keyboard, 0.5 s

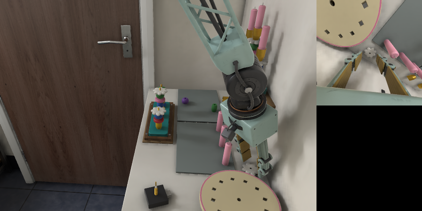R 289 563 551, 31 94 15, -43 0 90, 61. Base. Camera 599, 0 54 84, 100 1 0

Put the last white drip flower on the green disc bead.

> f5 x15
